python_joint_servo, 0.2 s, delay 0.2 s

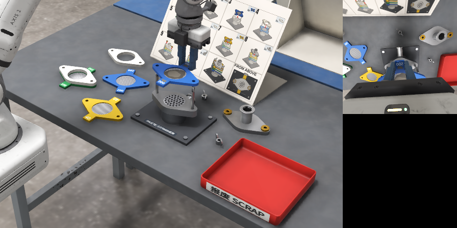R joints 34 28 95 0 57 -31, 514 -310 163, 0 0 -100, -6 -100 0, 25. Torso joints 507. Base. Camera -645 -1010 978, 68 44 -59, 56 -83 2
arm.servo_j([0.599, 0.480, 1.661, 0.001, 1.003, -0.538])
arm.gripper.move(0.025)
torso.move(0.507)
base.move(0.000, 0.000, 0.000)

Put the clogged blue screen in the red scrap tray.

arm.servo_j([0.728, 0.529, 1.551, 0.000, 1.066, -0.665])
arm.gripper.move(0.000)
